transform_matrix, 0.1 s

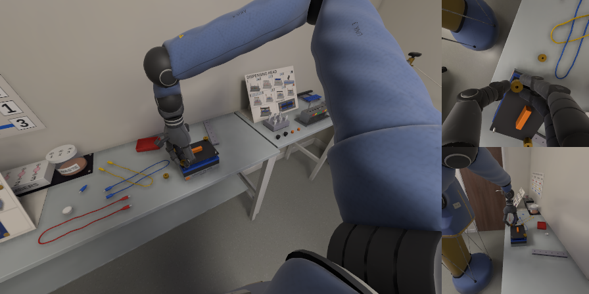R 603 -74 121, -1 0 -100, 90 45 0, 16, tips 0 -20 176, 15 17 179, -15 19 178. Base. Camera 133 -38 591, 69 -29 -66, -39 -92 0
matrix: -0.445 0.895 -0.005 0.603 0.896 0.445 0.000 -0.074 0.002 -0.005 -1.000 0.121; gripper: 0.016; thumb: 0.000 -0.020 0.176; index: 0.015 0.017 0.179; middle: -0.015 0.019 0.178
base: 0.000 0.000 0.000

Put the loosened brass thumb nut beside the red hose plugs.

matrix: -0.760 0.650 -0.006 0.604 0.650 0.760 -0.001 -0.075 0.003 -0.005 -1.000 0.121; gripper: 0.000; thumb: 0.000 -0.011 0.173; index: 0.015 0.010 0.176; middle: -0.015 0.011 0.176
